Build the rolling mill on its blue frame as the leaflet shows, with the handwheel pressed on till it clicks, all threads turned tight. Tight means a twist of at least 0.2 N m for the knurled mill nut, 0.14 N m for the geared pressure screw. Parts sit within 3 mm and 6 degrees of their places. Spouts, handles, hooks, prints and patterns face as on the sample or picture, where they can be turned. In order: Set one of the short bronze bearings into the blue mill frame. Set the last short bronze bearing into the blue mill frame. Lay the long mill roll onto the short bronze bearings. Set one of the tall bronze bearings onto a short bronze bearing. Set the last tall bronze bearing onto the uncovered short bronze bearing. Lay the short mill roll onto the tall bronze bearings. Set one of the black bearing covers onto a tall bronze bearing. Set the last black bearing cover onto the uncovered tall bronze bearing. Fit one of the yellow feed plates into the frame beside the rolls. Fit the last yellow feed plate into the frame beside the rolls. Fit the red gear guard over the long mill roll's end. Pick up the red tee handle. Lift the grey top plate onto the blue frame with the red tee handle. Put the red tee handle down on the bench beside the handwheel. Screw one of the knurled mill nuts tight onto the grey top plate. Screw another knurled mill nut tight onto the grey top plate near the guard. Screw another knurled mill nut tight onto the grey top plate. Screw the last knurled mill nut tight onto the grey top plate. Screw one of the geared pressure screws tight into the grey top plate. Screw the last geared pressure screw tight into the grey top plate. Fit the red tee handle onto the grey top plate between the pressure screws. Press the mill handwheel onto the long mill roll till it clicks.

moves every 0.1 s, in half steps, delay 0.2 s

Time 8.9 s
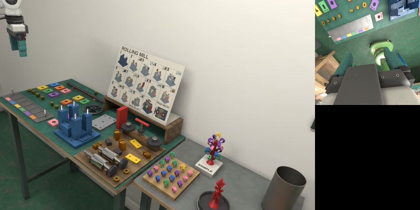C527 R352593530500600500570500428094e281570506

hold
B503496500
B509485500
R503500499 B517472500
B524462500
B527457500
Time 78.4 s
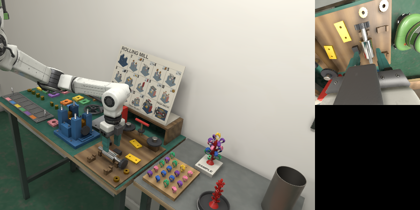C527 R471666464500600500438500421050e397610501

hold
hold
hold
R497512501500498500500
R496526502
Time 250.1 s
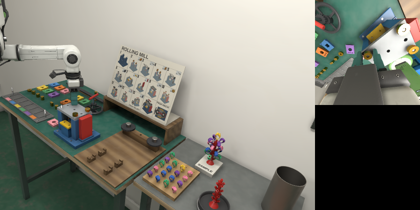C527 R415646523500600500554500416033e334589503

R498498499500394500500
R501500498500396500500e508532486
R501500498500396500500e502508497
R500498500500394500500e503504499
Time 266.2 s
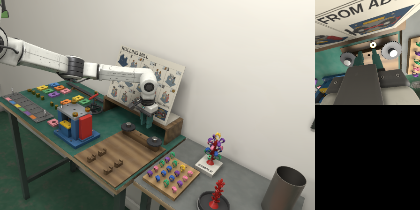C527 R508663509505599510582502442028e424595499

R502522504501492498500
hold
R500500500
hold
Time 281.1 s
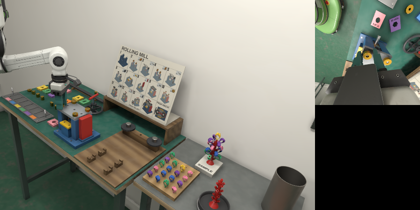C527 R404646509500600500508500600033e325601490

hold
hold
hold
hold
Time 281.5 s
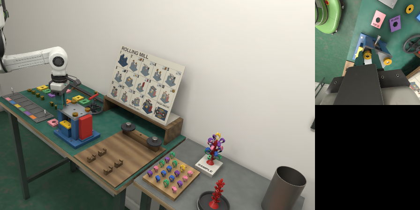C527 R404646509501600500508500600023e325601490

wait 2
R500498500500548500500e494470517
R500500500500594500500
R500500500500612500500
R500500500502612501500e494444529
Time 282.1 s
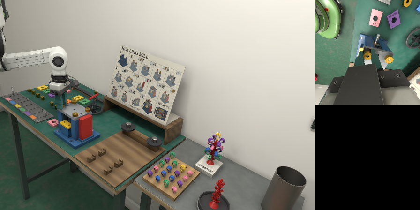C527 R404646509501600500531500595023e324598491

R499500502502614501500
R499500502500614500500
R499500502500612500500e503450523
R502500501502612501500
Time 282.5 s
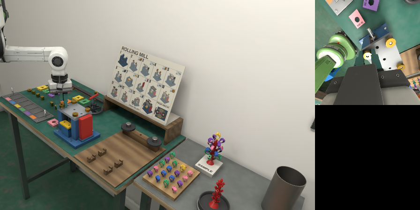C527 R404646509500600500592500540023e322587497

R502500501502614501500
R502500501500614500500
R502500501500612500500e509456520
R502500501502612501500
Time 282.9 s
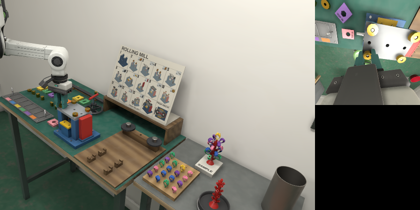C527 R404646509500600500591500459023e322577501

R502500501500614500500
R502500501500614500500
R502500501501614498500e502488504
R502500501501614498500
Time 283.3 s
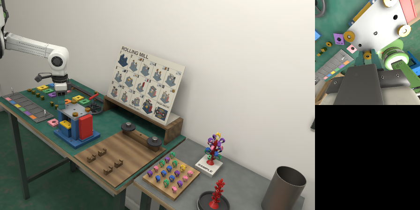C527 R404646509500600500531500405023e324569504

R502500501500612500500e501510498
R503500499500612500500
R503500499501614498500e499506497
R503500499501614498500e499506497
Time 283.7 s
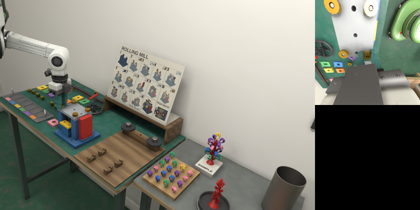C527 R404646509500600500450500413023e324566505

R503500499500614500500e497500501
R501500498500614500500e497504498
R501500498500612500500
R501500498500604500510e502498501
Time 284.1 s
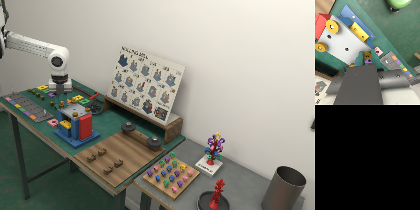C527 R404646509500600500402500480023e325566505

R501500498500568500500
hold
hold
hold
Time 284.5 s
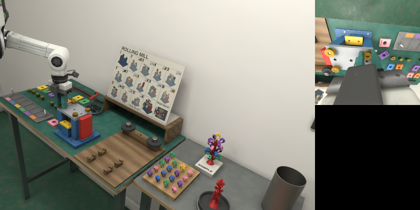C527 R404646509500600500408500540023e325566505

hold
R499498502500492500500
R499498502500456500500
R500500500500418500500
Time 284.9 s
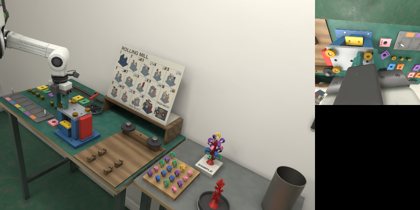C527 R404647509500600500408500539033e325566505

R501500498500398500500
R500500500500394500500
R500500500500394500500
R498500499500394500500
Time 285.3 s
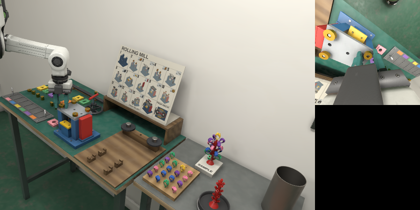C527 R404646509500600500404500471033e323574503

R499500497500394500500
R500500500500394500500
R500500500500394500500
R500498500500394500500e501538482
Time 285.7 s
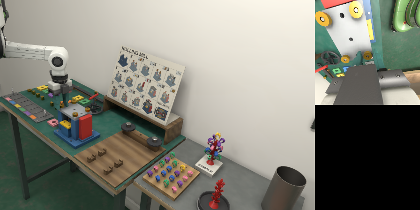C527 R404647509500600500453500412033e322583498

R500498500500394500500
R500500500500394500500
R501500498500394500500
R500500500500394500500e505520491
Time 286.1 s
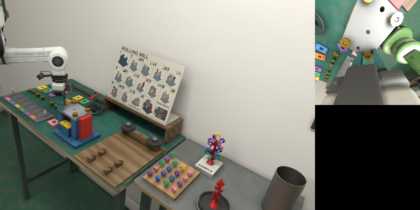C527 R404646509500600500530500405033e323592494

R500500500500394500500e503504499
R500500500499396502500e501498503
R501498498500394500500e502498501
R500500500500394500500e501502498
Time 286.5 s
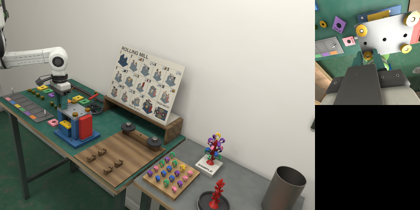C527 R404646509500600500588500453033e323596492

R500500500500394500500e500500500
R500500500500394500500e500502500
R500498500500394500500e500500500
R500498500500394500500e500498500
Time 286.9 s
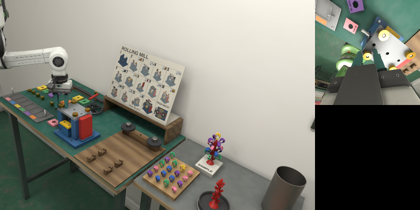C527 R404647509500600500596500530033e324596492

R500500500500394500500e501504498
R501500498500402500500
R500500500500438500500
R498500499500476500500
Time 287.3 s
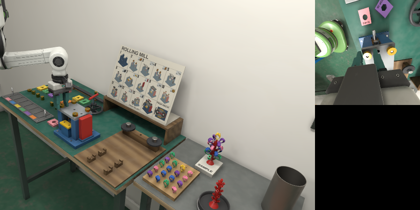C527 R404647509500600500556500583033e324596492

hold
R500498500500500500466
hold
hold
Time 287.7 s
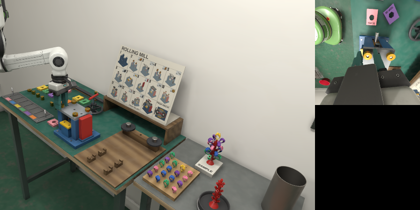C527 R404646509500600500539500592033e324600490

hold
hold
hold
R500500500500508500500
